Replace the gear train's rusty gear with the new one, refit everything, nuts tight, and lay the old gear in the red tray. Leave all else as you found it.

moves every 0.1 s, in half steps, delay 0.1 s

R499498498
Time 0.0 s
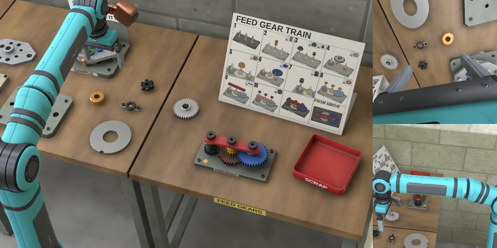C550 R406841605500600500407500536110

E508502
E530506
E561513
E594520
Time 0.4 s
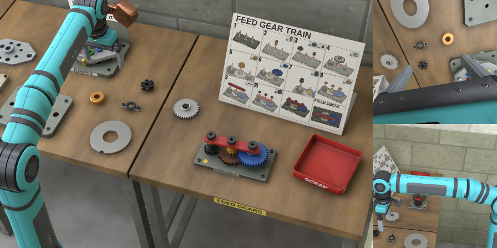C550 R406841605500600500407500536110

E622526
E641530
E649531
E644530
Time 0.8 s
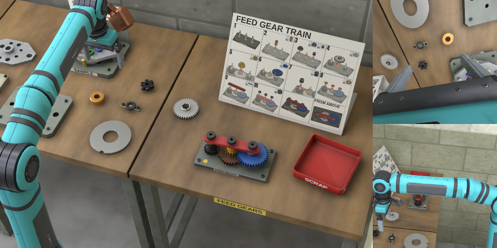C550 R406841605500600500407500536110

E628527
E602522
E568514
hold
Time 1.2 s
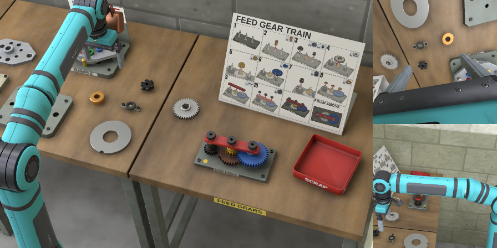C550 R406841605500600500407500536110

hold
hold
hold
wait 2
R501498497500504500460
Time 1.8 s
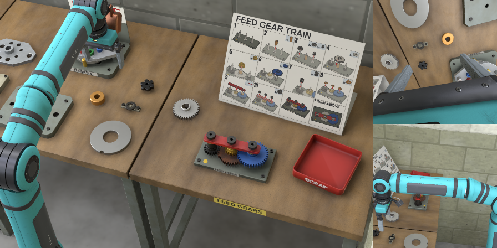C550 R406841605500600500407500536110

R509498490500518500460
R523500482500538500460
R546502465500564500470
R567506451500582500500
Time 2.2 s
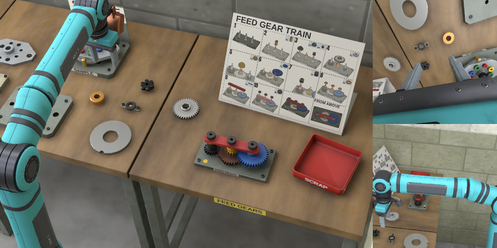C550 R408841604500600500411500545055

R587508435500594500500
R598508428502598499500
R606508423501600499500
R608510422498598499500
